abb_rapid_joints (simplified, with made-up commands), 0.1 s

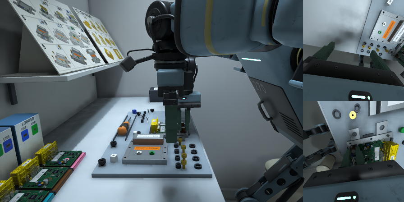R joints 135 4 -109 104 -79 70 4, 401 42 45, 0 0 -100, 100 2 0, 14. L joints 140 65 -99 116 102 -95 50, 447 326 152, 0 0 -100, 0 -100 0, 110. Torso joints 366. Base. Camera 451 759 308, 8 -97 -23, -100 -7 -4
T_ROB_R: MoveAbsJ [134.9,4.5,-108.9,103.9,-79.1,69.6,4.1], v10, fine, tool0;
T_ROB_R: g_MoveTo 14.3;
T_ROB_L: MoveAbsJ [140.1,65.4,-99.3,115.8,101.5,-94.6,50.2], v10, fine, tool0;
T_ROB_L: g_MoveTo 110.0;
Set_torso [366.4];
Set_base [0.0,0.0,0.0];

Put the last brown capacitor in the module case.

T_ROB_R: MoveAbsJ [134.5,4.4,-109.2,103.9,-79.6,69.3,4.3], v30, fine, tool0;
T_ROB_R: g_MoveTo 0.3;
Set_base [-0.1,0.1,0.0];
